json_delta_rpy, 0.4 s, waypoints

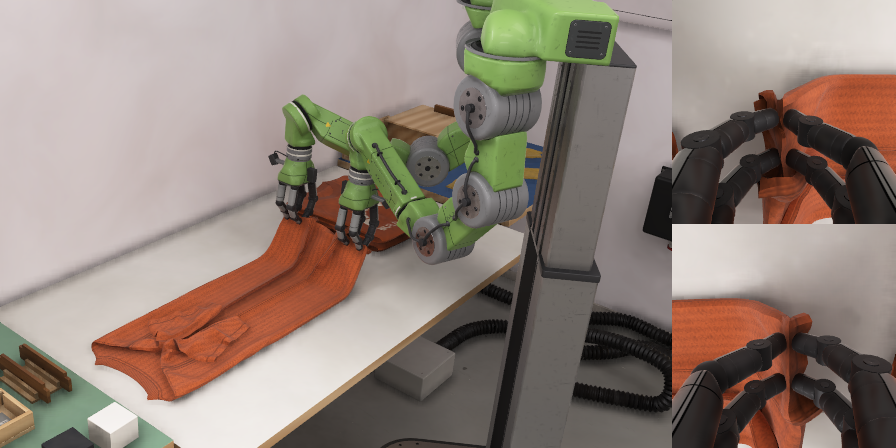R 471 -198 908, 2 3 -100, -55 -83 -4, 2, tips 19 -4 146, 18 13 146, -18 13 145, -18 -5 146. L 317 -97 908, 2 3 -100, 55 83 4, 2, tips 18 6 147, 18 -12 147, -18 -9 148, -18 8 147. Base. Camera 256 1581 1776, 6 -89 -44, -99 -9 6

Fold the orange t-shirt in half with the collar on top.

{"right": {"position": {"x": 20.4, "y": 31.4, "z": 43.5}, "rotation": {"roll": 2.6, "pitch": -1.7, "yaw": -0.1}, "grip": 0.00, "thumb": {"thumb_x": -0.2, "thumb_y": 30.8, "thumb_z": -22.3}, "index": {"index_x": 0.0, "index_y": -43.2, "index_z": -30.1}, "middle": {"middle_x": 0.0, "middle_y": -42.3, "middle_z": -29.5}, "ring": {"ring_x": 0.0, "ring_y": 41.3, "ring_z": -33.8}}, "left": {"position": {"x": 20.9, "y": 31.5, "z": 43.5}, "rotation": {"roll": 2.8, "pitch": -2.0, "yaw": -0.1}, "grip": 0.00, "thumb": {"thumb_x": 0.2, "thumb_y": -33.9, "thumb_z": -23.6}, "index": {"index_x": 0.0, "index_y": 44.8, "index_z": -33.4}, "middle": {"middle_x": 0.0, "middle_y": 46.8, "middle_z": -36.5}, "ring": {"ring_x": 0.0, "ring_y": -43.5, "ring_z": -34.5}}, "base": {"forward": 0.2, "left": 0.3, "turn_left": 0.0}}
